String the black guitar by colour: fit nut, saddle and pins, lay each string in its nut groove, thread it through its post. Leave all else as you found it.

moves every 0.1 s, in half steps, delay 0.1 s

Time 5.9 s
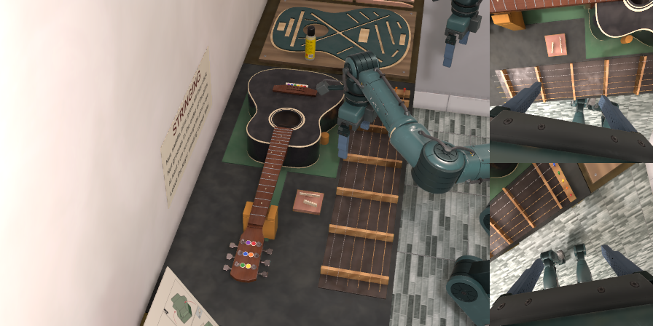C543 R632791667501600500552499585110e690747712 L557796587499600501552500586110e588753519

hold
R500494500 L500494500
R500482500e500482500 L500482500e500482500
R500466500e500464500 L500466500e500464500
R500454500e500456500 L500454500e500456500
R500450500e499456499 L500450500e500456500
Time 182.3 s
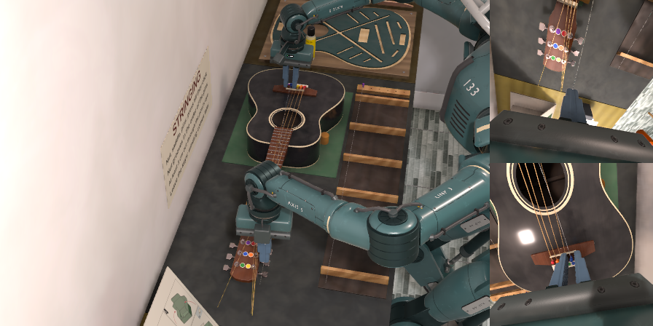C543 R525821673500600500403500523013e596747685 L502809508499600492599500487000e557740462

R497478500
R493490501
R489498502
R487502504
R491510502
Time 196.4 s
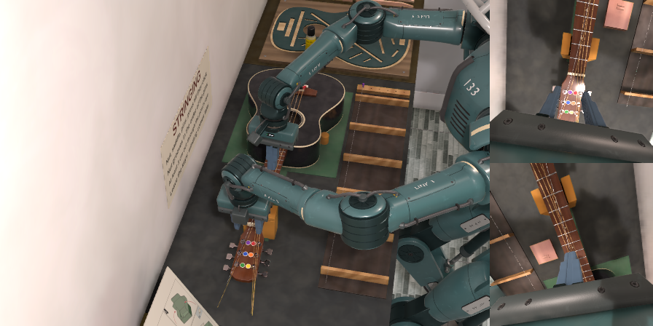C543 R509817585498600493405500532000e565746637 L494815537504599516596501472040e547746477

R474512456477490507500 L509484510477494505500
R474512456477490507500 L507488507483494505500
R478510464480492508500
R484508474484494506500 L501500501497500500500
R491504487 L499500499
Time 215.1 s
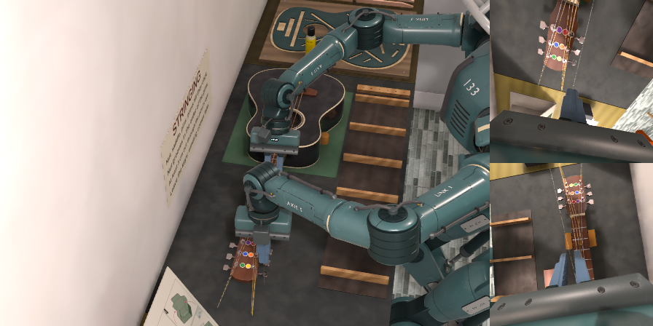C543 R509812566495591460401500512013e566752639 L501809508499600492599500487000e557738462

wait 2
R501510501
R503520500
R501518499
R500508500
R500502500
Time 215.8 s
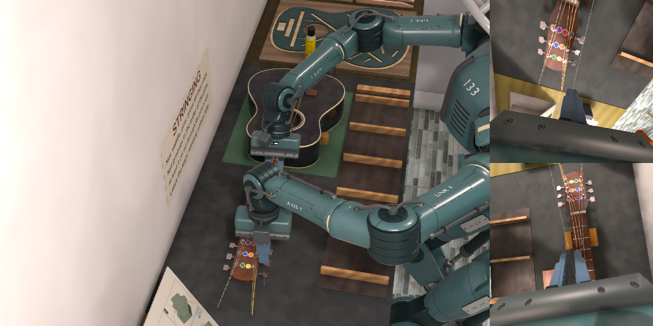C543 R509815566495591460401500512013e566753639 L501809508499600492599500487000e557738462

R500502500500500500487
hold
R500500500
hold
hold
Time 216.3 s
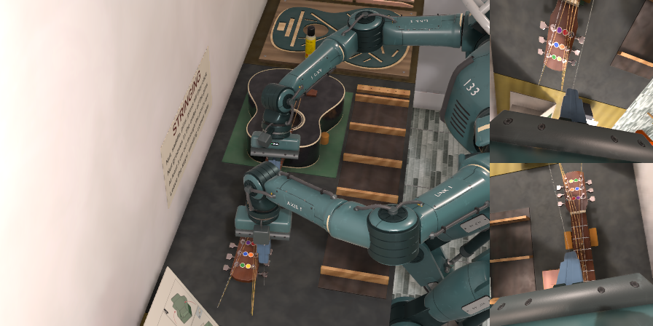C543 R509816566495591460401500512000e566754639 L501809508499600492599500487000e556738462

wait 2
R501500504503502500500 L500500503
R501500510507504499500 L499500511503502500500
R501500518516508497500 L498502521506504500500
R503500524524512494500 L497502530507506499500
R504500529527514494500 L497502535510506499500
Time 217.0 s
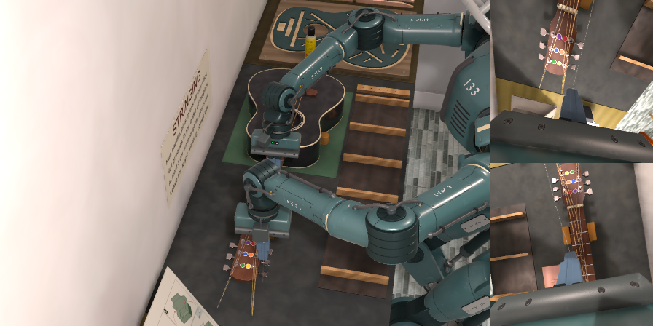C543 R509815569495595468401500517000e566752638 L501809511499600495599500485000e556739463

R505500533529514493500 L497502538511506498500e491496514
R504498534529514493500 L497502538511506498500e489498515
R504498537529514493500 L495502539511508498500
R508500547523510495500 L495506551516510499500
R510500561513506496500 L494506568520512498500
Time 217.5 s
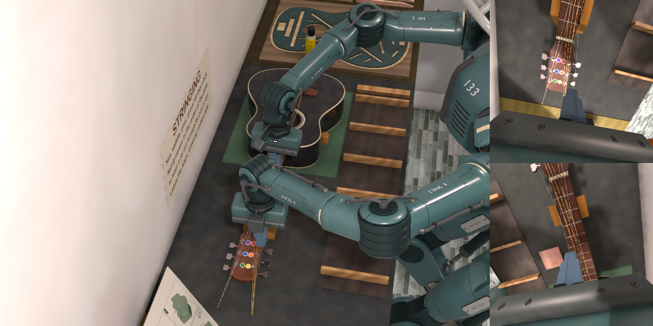C543 R511815578498600494404500529000e565745633 L500810522501600505598500479000e553739467

R509498575e510480553 L492506580524514497500
R509498581e517482566 L489506586524516497500e478518536
R512498584500500500500e521490570 L489506586524516497500e477514540
R512498581e524496568 L490506584524516497500
R511500571e523496555 L492508572523514498500
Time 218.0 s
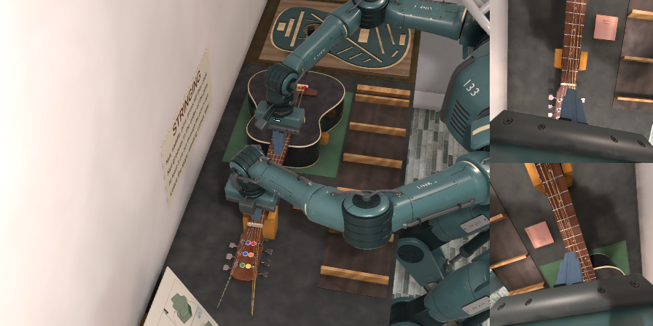C543 R513815597499600498405500531000e568741647 L498811542506597524594503467000e548744476

R509500557e521494543 L493508558520512498500
R507504537e513498526 L498512537
R503508521e508502515 L500516521
R500508506e499510501 L500518506
R497504494e499502496 L497512494
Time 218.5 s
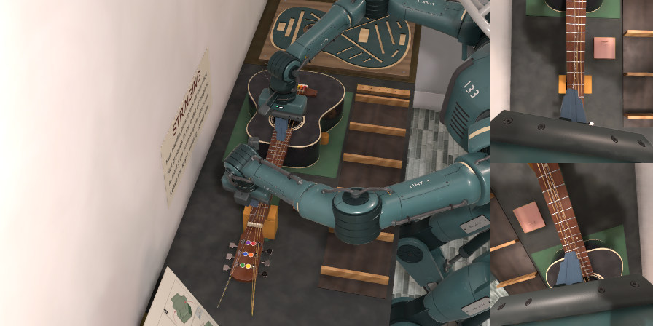C543 R515816611499600498405500531000e572741657 L497815556510593536591506459000e544749483

R498502489e493500490 L498510489
R496502487 L496508487
hold
hold
R500498500
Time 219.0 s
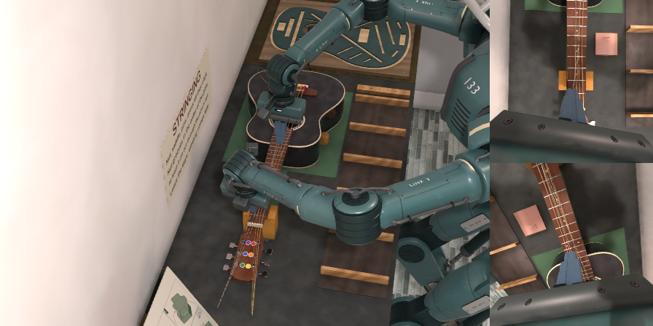C543 R515816609499600498405500531000e571742656 L496817553510593536591506459000e545749483

hold
hold
hold
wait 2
R499500499 L500500497
L500500497501500499500
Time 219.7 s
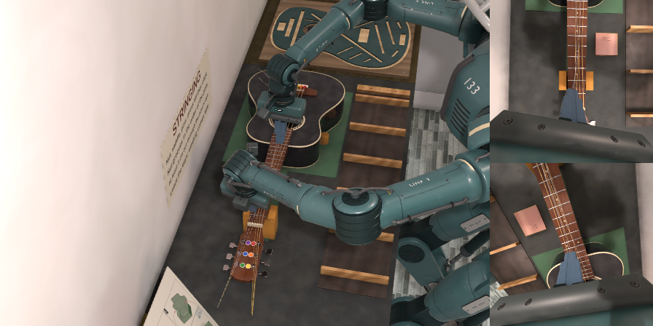C543 R515816609499600498405500531000e571742656 L496817553510593536591506459000e545749483

R499500496 L499502496
R497500494 L497502494
R497500494 L497502494
R497500494 L499502496
R497500494 L499504496
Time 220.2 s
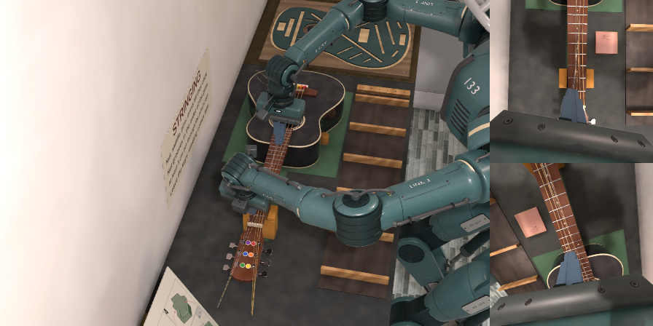C543 R514816608499600498405500531000e571742655 L496817552510593537591506459000e545750482

R497500494 L499504493
R499500493 L498502491501500501500
R499500493 L499502493503502500500
R499500496
L500502497
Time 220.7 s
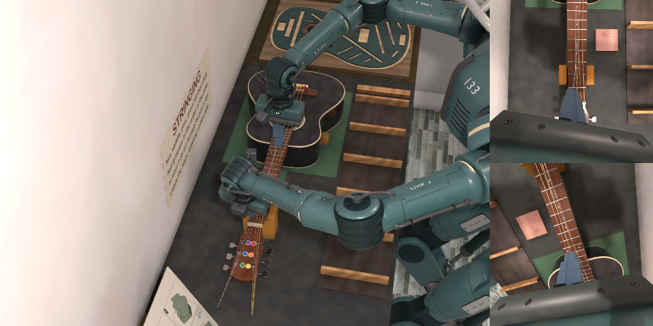C543 R514816606499600498405500531000e570742653 L495818550510592538591507459000e545750481

hold
hold
R498500491 L499502493507504499500
R495500486 L499504484516508497500
R494500481 L497506479517508495500
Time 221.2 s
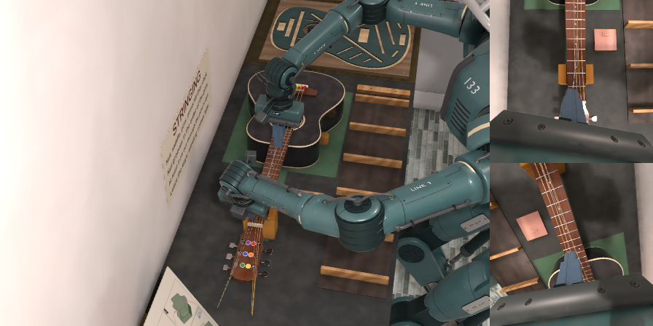C543 R513816605499600498405500531000e570742652 L495818549512591541590508457000e546751480

R495500483 L497506481516506497500
R495502486 L494506484511502498500
R495500486 L492508483
R494500484 L491508481499496499500
R495500486 L492508483499492499500
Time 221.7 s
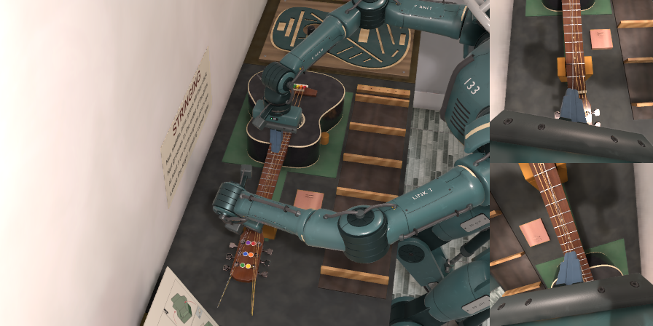C543 R512816600499600498405500531000e568743648 L494820544516586549589510455000e547756478

R498500491 L495504488499494499500
hold
L499500499
hold
hold
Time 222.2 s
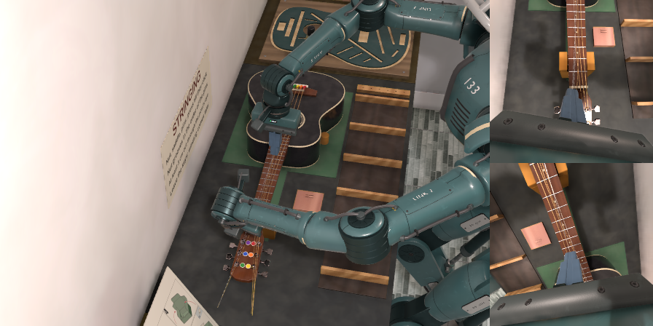C543 R511816598499600498405500531000e568743646 L493821542515586549590509458000e548756477

hold
hold
L500500500500500500510
L500498500500500500508
L499498499
hold
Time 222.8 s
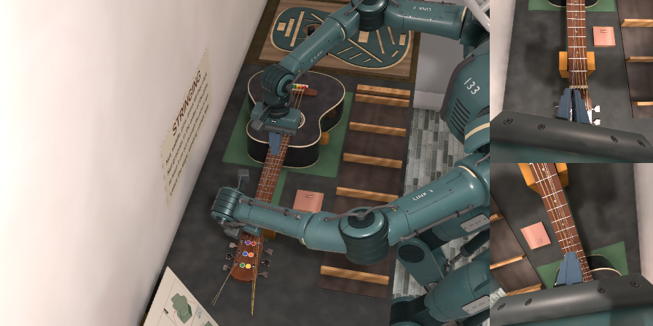C543 R511816598499600498405500531000e568743646 L493821542515586549591509458006e548756477

L499500499
L498500491
R499500499 L496500487
R496500490 L498492489
R493502477 L500482492497498500534
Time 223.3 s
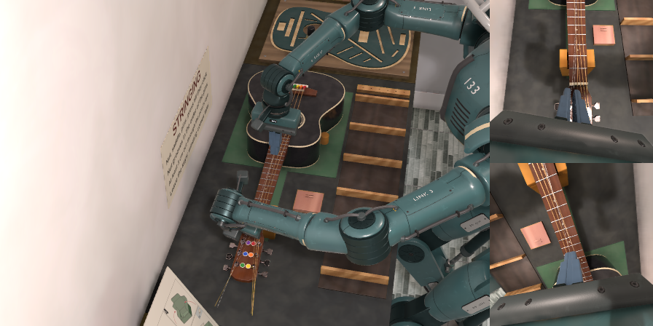C543 R511816598499600498405500531000e568743646 L492821540515586549590509458006e548756477

R488502465499498501500 L503480494489494502500e502472490
R483502461 L504484496477492505500
R482502457496498501500 L504486499473490506500
R482504457496498501500 L507488502469488504500
R482504457497498503500 L508488500467488505500
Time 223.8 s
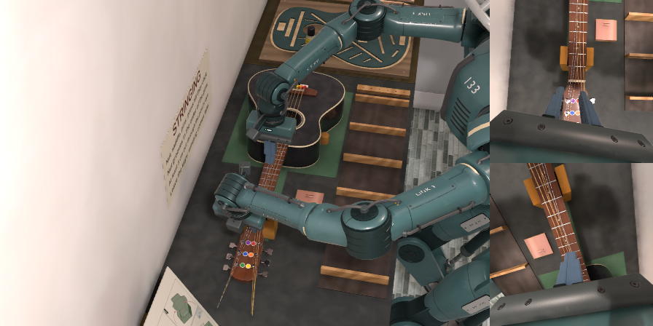C543 R508817589499600496405500530000e565745637 L493816539510592538593506463034e548750475

R482504457496498501500 L508486500467488505500
R481506455489496502500 L508486500467488505500
R481510452481494506500 L508488500469488504500e489466529
R481512455477492507500 L507490502474490504500
R481510455477492507500 L504492502481492503500
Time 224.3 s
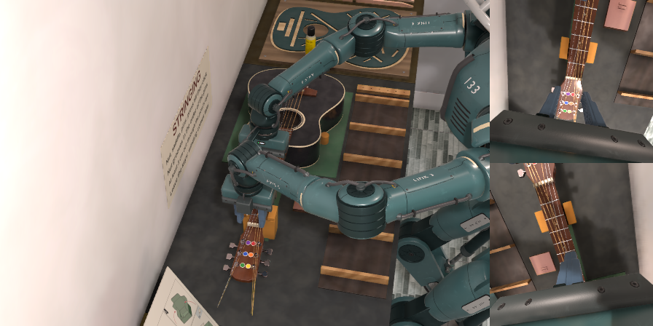C543 R503818578498599489404501527000e564749627 L495813539503599511596501472040e545741481

R483510461480494508500 L501496499490496501500
R489508473486496505500
R495504486491498502500 L500500500500500500500
hold
hold
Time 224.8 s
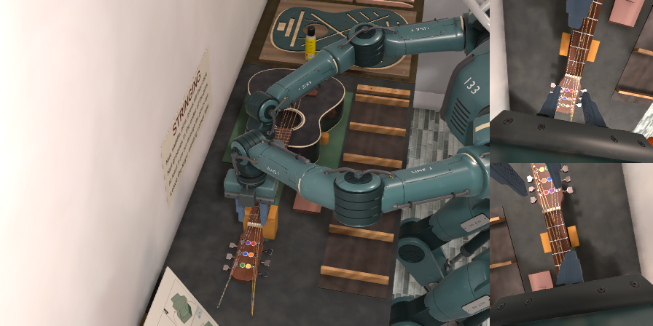C543 R499821568493596472402500522000e564754624 L496812539500600500597500477040e544739484

R500500500
hold
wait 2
R500500500500500500510 L503496500
R500498500500500500508 L504492499
R500498497 L504490499
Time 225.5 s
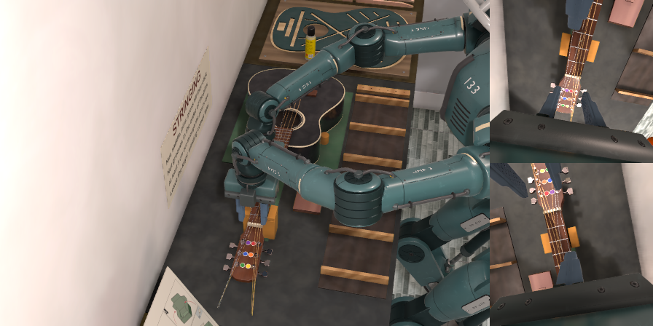C543 R499821568493596471402500522003e565754624 L496811539500600500597500477040e544739484

R499496496 L504490499
R498494491 L507488499
R496492487500500500514 L507488499
R499486493 L504488499
R503476503 L504490499
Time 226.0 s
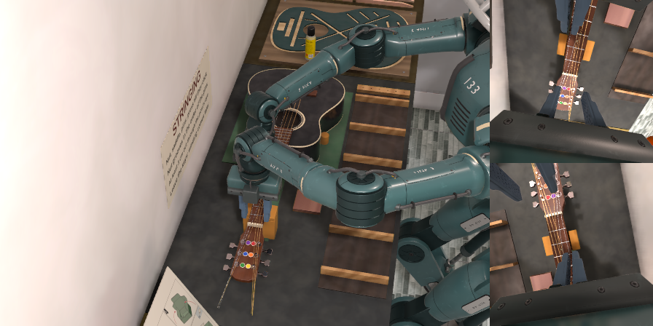C543 R499820567493596471402500522006e564753622 L498809539500600500597500477040e545737482

R508460515 L506490500
R516448526501500499525 L504492499
R532452544511500498500 L503494500
R547460557522500494500
R556468565526500493500
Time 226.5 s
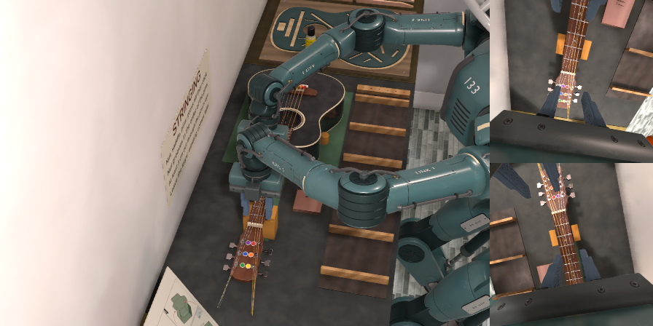C543 R502809572493596475403499522038e564746632 L499806539500600500597500477040e545736481

R561472567526500493500
R558476564523500493500
R548480556519500494500
R535486541514500495500
R522490524509500498500
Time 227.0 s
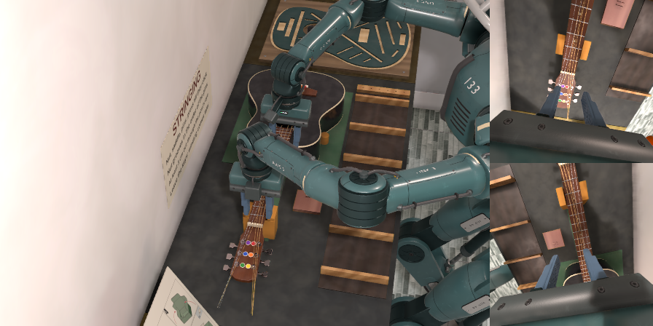C543 R517801589499600496402499522045e568735646 L499806539500600500597500477040e545736481

R509496510504500499500
hold
hold
hold
hold
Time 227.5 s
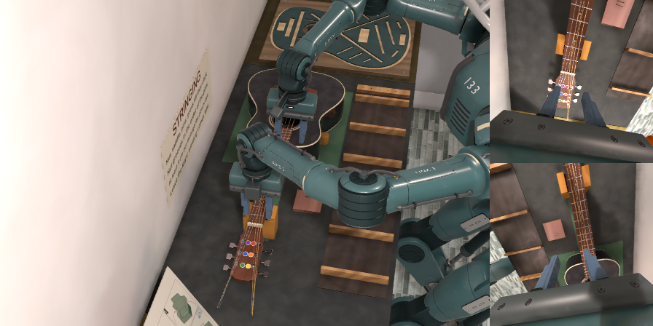C543 R520800592499600500403499522045e569733648 L499806539500600500597500477040e545736481

hold
hold
hold
hold
hold
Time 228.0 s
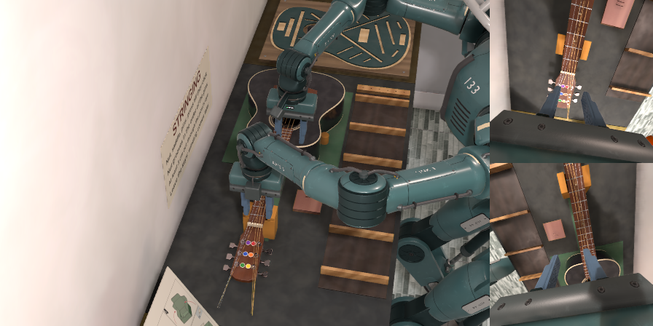C543 R520800592500600500403500522045e569733648 L499806539500600500597500477040e545736481

done
